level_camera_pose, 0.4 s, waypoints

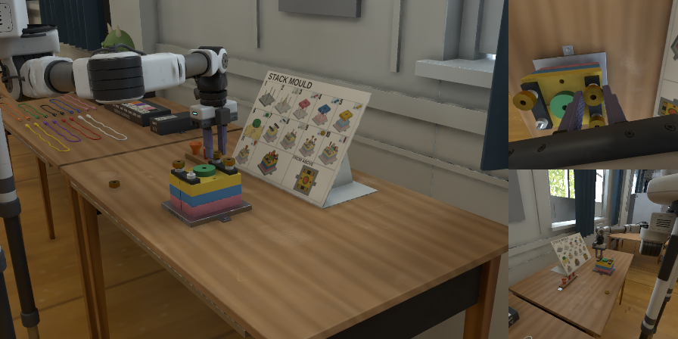R -104 435 1368, 1 100 0, 75 0 67, 29. Base. Camera 564, -1 33 94, 100 2 0
R474609592501600500575500567029 B500500500

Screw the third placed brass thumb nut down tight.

R474609592501600500600499498044
